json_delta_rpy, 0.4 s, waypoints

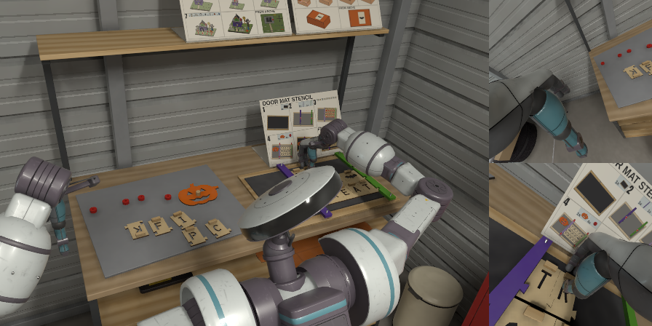R 829 -553 43, 0 -1 -100, 100 -1 0, 22, tips 22 36 153, 30 78 155, 6 79 155. L 455 476 303, 0 1 -100, -97 -26 0, 119, tips 21 14 152, 30 -130 154, 6 -130 154. Base. Camera -449 439 1021, 75 -40 -53, -44 -90 6

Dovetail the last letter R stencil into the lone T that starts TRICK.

{"right": {"position": {"x": 0.4, "y": 1.4, "z": 16.0}, "rotation": {"roll": 0.0, "pitch": -0.1, "yaw": 0.0}, "grip": 0.21, "thumb": {"thumb_x": 0.1, "thumb_y": -0.8, "thumb_z": 0.5}, "index": {"index_x": 0.0, "index_y": 0.3, "index_z": 0.1}, "middle": {"middle_x": 0.0, "middle_y": 1.0, "middle_z": 0.0}}, "left": {"position": {"x": -0.6, "y": 0.0, "z": 0.3}}, "base": {"forward": -0.1, "left": 0.2, "turn_left": 0.0}}
